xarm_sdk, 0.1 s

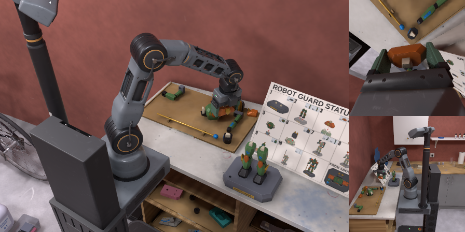R 425 -205 192, 7 12 -99, 87 -49 0, 81. Base. Camera -615 -714 1121, 62 45 -64, 56 -83 -4
arm.set_servo_cartesian([425.5, -204.6, 191.9, 179.8, -8.1, 60.9])
arm.set_gripper_position(735)
base.move(0.0, 0.0, 0.0)

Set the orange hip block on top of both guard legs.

arm.set_servo_cartesian([399.4, -247.8, 203.8, 179.8, -8.1, 48.4])
arm.set_gripper_position(638)
base.move(0.1, 0.0, 0.0)
